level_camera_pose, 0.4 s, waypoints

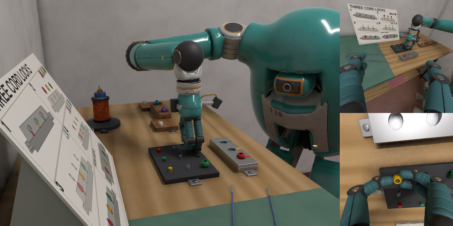R 43 328 776, 0 100 0, 22 0 -97, 11, tips 0 -14 129, 12 13 130, -12 14 130. L 383 122 549, -91 33 26, 24 -8 97, 126, tips 0 75 145, 12 -74 147, -12 -74 147. Base. Camera 338, 0 29 96, 100 2 0
R511582444500600500522500403011t500500500i500500500m500500500 L596530387409533526524492597126t500500500i500500500m500500500 B500500500

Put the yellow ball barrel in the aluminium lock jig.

R511581444500600499523499403009t500502501i500498499
